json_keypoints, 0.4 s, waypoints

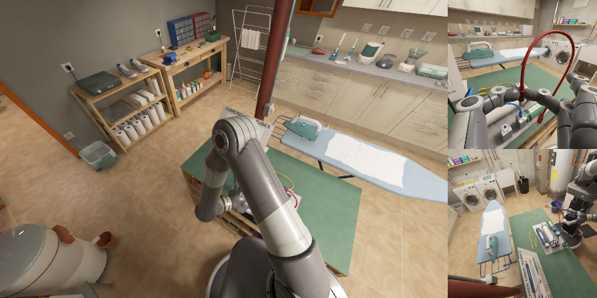R 395 121 258, 62 -75 -22, -77 -64 0, 5, tips 0 -17 157, 30 94 176, 0 12 159, -30 95 176. Base. Camera 13 182 997, 61 21 -76, 33 -95 0
{"arm": {"points": [320.9, 211.1, 283.9, 405.1, 128.8, 257.6, 385.5, 112.7, 257.7], "thumb": [0.0, -16.9, 157.3], "index": [30.3, 94.1, 176.0], "middle": [0.0, 11.8, 159.2], "ring": [-30.3, 94.9, 176.0]}, "base": [0.0, 0.0, 0.000]}

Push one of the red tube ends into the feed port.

{"arm": {"points": [312.5, 219.8, 278.5, 393.3, 134.9, 251.0, 377.7, 122.4, 251.0], "thumb": [0.0, -2.6, 148.5], "index": [30.3, 94.0, 176.0], "middle": [0.0, -11.1, 144.9], "ring": [-30.3, 94.7, 176.1]}}
